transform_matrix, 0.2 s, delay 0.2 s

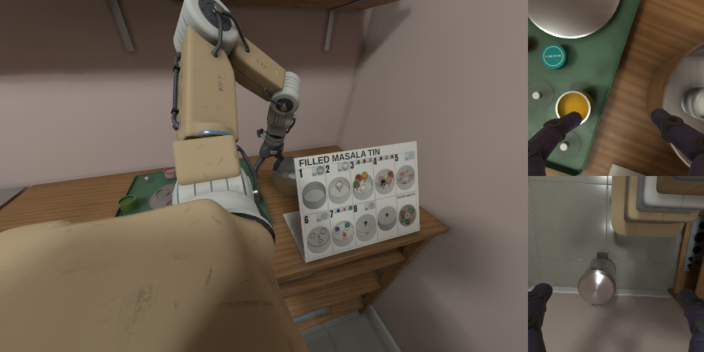R 273 -212 125, 0 0 -100, 0 100 0, 126, tips 0 -74 146, 0 74 147. L 200 616 128, -9 26 -96, 93 37 1, 71, tips 0 44 146, 0 -44 147. Base. Head 75 35. Camera 46 87 501, 22 78 -58, 96 -27 0
right matrix: -1.000 0.002 -0.003 0.273 0.002 1.000 0.001 -0.212 0.003 0.001 -1.000 0.125; gripper: 0.126; thumb: 0.000 -0.074 0.146; index: 0.000 0.074 0.147
left matrix: -0.357 0.929 -0.093 0.200 0.893 0.369 0.259 0.616 0.275 0.009 -0.961 0.128; gripper: 0.071; thumb: 0.000 0.044 0.146; index: 0.000 -0.044 0.147
base: 0.000 0.000 0.000
head: 1.301 0.618

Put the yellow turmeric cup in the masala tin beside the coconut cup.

right matrix: -1.000 0.001 -0.002 0.273 0.001 1.000 0.001 -0.212 0.002 0.001 -1.000 0.125
left matrix: -0.287 0.954 -0.083 0.136 0.917 0.298 0.264 0.592 0.277 0.000 -0.961 0.111; thumb: 0.000 0.045 0.146
head: 1.299 0.619
